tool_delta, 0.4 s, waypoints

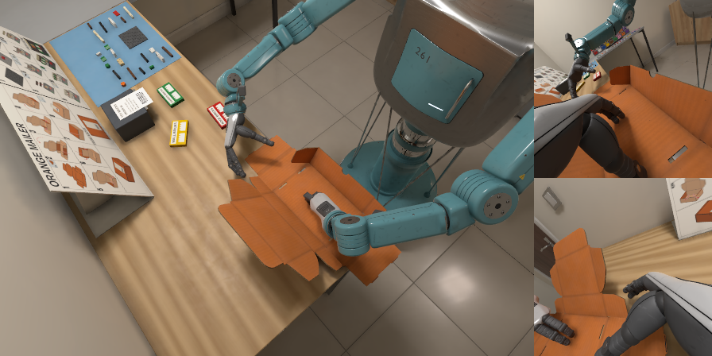R -77 820 471, 71 40 -58, -70 32 -64, 96, tips 15 -12 123, 21 106 124, 4 106 126. L 112 875 323, 12 98 13, 61 3 -80, 86, tips 12 5 123, 21 -95 126, 4 -95 124. Base. Camera 892, -5 89 45, 100 6 0

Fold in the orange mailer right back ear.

R494512534505500497500t500500500i500500500m500500500 L503505520502503500496t503496501i500500500m500500501 B500500500
